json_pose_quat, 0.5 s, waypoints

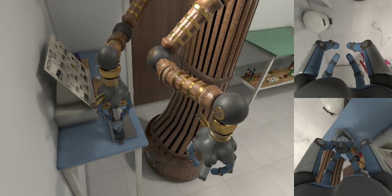R 596 174 942, 0 0 -100, -23 -97 0, 37, tips 0 -29 179, 29 0 179, 1 28 179, -27 2 178. L 415 545 925, -1 -2 -100, -86 -50 2, 40, tips 0 30 179, 30 0 179, 0 -30 179, -30 0 179. Base. Camera 775 732 1514, -40 -66 -63, -86 51 2
{"right": {"position": [0.596, 0.174, 0.942], "rotation": [0.000, -0.993, 0.118, 0.002], "gripper": 0.037, "thumb": [0.000, -0.029, 0.179], "index": [0.029, 0.000, 0.179], "middle": [0.001, 0.028, 0.179], "ring": [-0.027, 0.002, 0.178]}, "left": {"position": [0.415, 0.545, 0.925], "rotation": [0.011, 0.867, -0.498, -0.002], "gripper": 0.040, "thumb": [0.000, 0.030, 0.179], "index": [0.030, 0.000, 0.179], "middle": [0.000, -0.030, 0.179], "ring": [-0.030, 0.000, 0.179]}, "base": [0.000, 0.000, 0.000]}

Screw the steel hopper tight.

{"right": {"position": [0.594, 0.175, 0.955], "rotation": [0.000, -0.999, 0.044, -0.003], "gripper": 0.078, "thumb": [0.000, -0.051, 0.180], "index": [0.043, 0.000, 0.178], "middle": [-0.001, 0.045, 0.179], "ring": [-0.073, -0.008, 0.182]}, "left": {"position": [0.416, 0.546, 0.924]}}
